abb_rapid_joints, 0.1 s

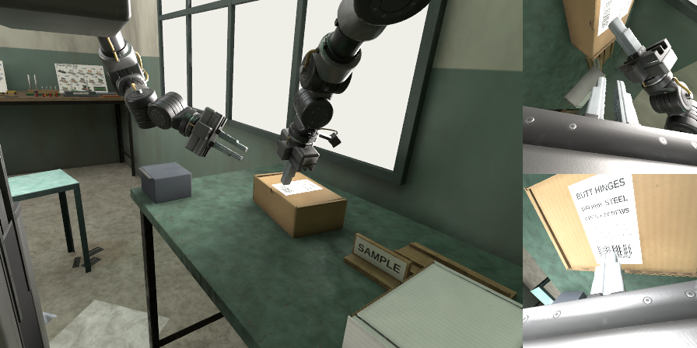R joints 78 0 -122 76 -35 0 -12, 500 58 106, 0 37 -93, -1 -93 -37, 0. L joints 20 45 -89 125 33 -28 -46, 379 85 178, 67 -64 -38, 50 0 87, 13. Torso joints 908. Base. Camera 95 -570 372, 44 84 -33, 89 -45 6
T_ROB_R: MoveAbsJ [78.3,0.1,-121.6,76.2,-35.1,0.2,-12.1], vmax, fine, tool0;
T_ROB_R: g_MoveTo 0.0;
T_ROB_L: MoveAbsJ [20.0,44.8,-89.4,124.6,33.3,-27.7,-45.6], vmax, fine, tool0;
T_ROB_L: g_MoveTo 13.2;
Set_torso [907.9];
Set_base [0.0,0.0,0.0];

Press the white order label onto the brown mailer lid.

T_ROB_R: MoveAbsJ [79.9,2.6,-121.2,79.9,-35.2,-0.9,-12.0], vmax, fine, tool0;
T_ROB_R: g_MoveTo 40.0;
T_ROB_L: MoveAbsJ [20.7,48.0,-89.2,127.0,32.2,-27.9,-44.1], vmax, fine, tool0;
T_ROB_L: g_MoveTo 40.2;
